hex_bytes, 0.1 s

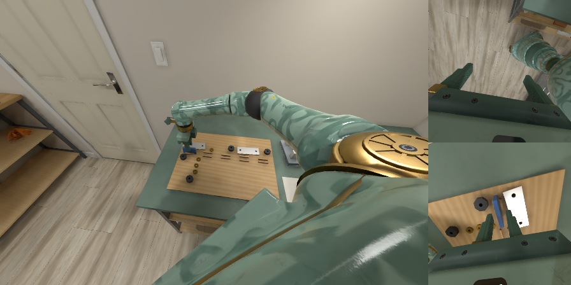R -124 540 452, -1 100 0, 14 0 99, 28. L -416 268 -9, 0 100 0, 99 0 -13, 110. Base. Head -37 49. Camera 1465, 0 75 66, 100 0 0

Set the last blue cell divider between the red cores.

8087FE846800800800BF2800800800800800800000800800800800800
